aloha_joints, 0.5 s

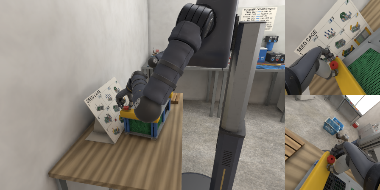R joints 51 46 -86 104 84 -99 -134, 315 -234 183, 0 1 -100, -97 -24 0, 38, tips 15 21 124, 24 73 125, 7 73 125, -10 40 66, -21 39 60. L joints 18 35 -54 115 4 -74 58, 446 122 184, 0 -1 -100, -100 5 0, 37, tips 15 -21 124, 23 -73 126, 6 -73 126, -10 -40 66, -21 -39 59. Torso joints 909. Base. Camera -69 875 647, 43 -81 -40, -89 -46 -3
[0.308, 0.606, -0.937, 2.005, 0.074, -1.291, 1.008, 0.39, 0.015, -0.021, 0.124, 0.023, -0.073, 0.126, 0.006, -0.073, 0.126, -0.010, -0.040, 0.066, -0.021, -0.039, 0.059, 0.884, 0.800, -1.502, 1.813, 1.468, -1.729, -2.341, 0.39, 0.015, 0.021, 0.124, 0.024, 0.073, 0.125, 0.007, 0.073, 0.125, -0.010, 0.040, 0.066, -0.021, 0.039, 0.060, 0.909, 0.000, 0.000, 0.000]

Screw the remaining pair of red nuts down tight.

[0.252, 0.212, -0.815, 1.819, -0.337, -1.881, 1.560, 0.39, 0.015, -0.021, 0.124, 0.023, -0.073, 0.126, 0.006, -0.073, 0.126, -0.010, -0.040, 0.065, -0.021, -0.039, 0.059, 1.212, 0.628, -2.053, 2.010, 1.174, -1.733, -2.815, 0.40, 0.015, 0.020, 0.124, 0.024, 0.073, 0.125, 0.007, 0.073, 0.125, -0.010, 0.040, 0.065, -0.021, 0.039, 0.059, 0.909, 0.000, 0.000, 0.000]
